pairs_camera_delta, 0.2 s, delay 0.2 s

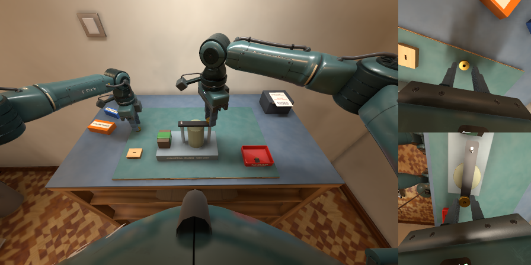R 37 -44 497, 0 69 72, -36 -68 64, 25. L -270 -32 651, 0 69 72, -12 -72 69, 35. Base. Head -1 46. Camera 493, 0 -69 -72

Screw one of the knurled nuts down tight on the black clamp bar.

R: position x=+0 y=+0 z=+0 rotation rx=+0.0 ry=+21.3 rz=+22.3 grip=-25 | L: position x=+0 y=-1 z=+0 | base forward=+0 left=+0 turn_left=+0.0
